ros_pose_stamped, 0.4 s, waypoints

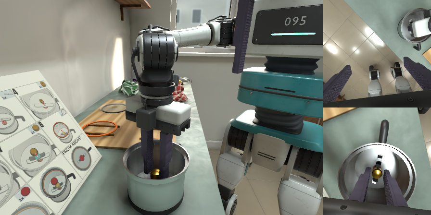R 542 -145 64, 0 -1 -100, -13 99 -1, 32. L 465 45 301, 0 0 -100, 0 -100 0, 128. Base. Camera 786 82 334, -71 -62 -33, -66 75 1
right_pose: {position: {x: 0.5423, y: -0.1452, z: 0.0635}, orientation: {x: 0.066, y: -0.998, z: 0.003, w: 0.001}}
right_gripper: {position: 0.0317}
left_pose: {position: {x: 0.4655, y: 0.0447, z: 0.3014}, orientation: {x: -1.000, y: 0.000, z: 0.000, w: 0.000}}
left_gripper: {position: 0.1280}
base: {forward: 0.0000, left: 0.0000, turn_left: 0.000}

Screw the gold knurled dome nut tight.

right_pose: {position: {x: 0.5423, y: -0.1456, z: 0.0634}, orientation: {x: 0.156, y: -0.988, z: -0.001, w: 0.000}}
right_gripper: {position: 0.0000}
left_pose: {position: {x: 0.4655, y: 0.0448, z: 0.3014}, orientation: {x: -1.000, y: 0.000, z: 0.000, w: 0.000}}
base: {forward: 0.0001, left: 0.0000, turn_left: 0.000}
